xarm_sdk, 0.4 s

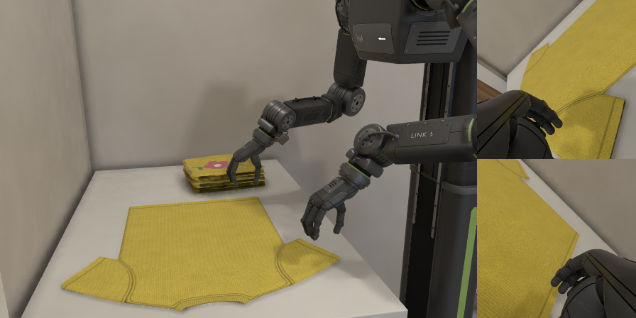R 398 -146 67, 0 0 -100, 100 0 0, 40, tips 13 13 104, 18 66 105, 3 66 105, -10 67 102, -23 68 92. L 294 196 69, 0 0 -100, -100 0 0, 40, tips 13 -13 104, 18 -66 105, 3 -66 105, -10 -67 102, -23 -68 92. Base. Camera 590 984 464, -15 -95 -28, -99 16 -2
right.set_servo_cartesian([397.8, -145.5, 67.4, 179.9, 0.1, 90.1])
right.set_gripper_position(422)
right.move_thumb(12.8, 13.2, 104.1)
right.move_index(17.6, 66.0, 105.1)
right.move_middle(3.4, 65.6, 105.1)
right.move_ring(-10.4, 66.5, 102.3)
right.move_little(-23.3, 68.1, 91.7)
left.set_servo_cartesian([294.0, 196.2, 69.2, 179.9, 0.0, -90.0])
left.set_gripper_position(421)
left.move_thumb(12.9, -13.2, 104.1)
left.move_index(17.6, -65.6, 105.3)
left.move_middle(3.5, -65.9, 105.1)
left.move_ring(-10.4, -66.7, 102.2)
left.move_little(-23.3, -68.2, 91.7)
base.move(0.0, 0.0, 0.0)

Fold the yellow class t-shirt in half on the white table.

right.set_servo_cartesian([384.0, -143.7, 47.8, 179.6, 0.1, 90.4])
right.set_gripper_position(423)
right.move_thumb(12.1, 12.7, 103.8)
right.move_index(17.6, 66.1, 105.0)
right.move_middle(3.4, 65.4, 105.4)
right.move_ring(-10.5, 66.3, 102.3)
right.move_little(-23.0, 68.0, 91.3)
left.set_servo_cartesian([284.0, 191.3, 48.3, 179.9, 0.0, -90.0])
left.set_gripper_position(423)
left.move_thumb(12.2, -12.7, 103.8)
left.move_index(17.6, -66.2, 105.0)
left.move_middle(3.4, -66.4, 105.3)
left.move_ring(-10.5, -66.5, 102.2)
left.move_little(-23.0, -68.0, 91.3)
